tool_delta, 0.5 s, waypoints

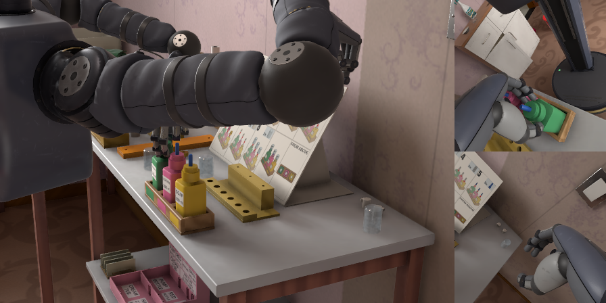R 167 270 1091, 0 100 0, 79 0 62, 38, tips 15 21 125, 24 73 125, 6 73 125, -10 40 66, -21 39 60. L -125 472 1340, -1 100 1, 18 -1 98, 38, tips 15 -20 124, 24 -73 125, 6 -73 125, -10 -41 64, -22 -40 58. Base. Camera 1413, 0 34 94, 100 -1 0

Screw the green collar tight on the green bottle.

R500500500500500500500t500500500i500500500m500500500r500500500l500500500 L501500500501500396501t499500500i500500500m500500500r500501502l500501501 B500500500
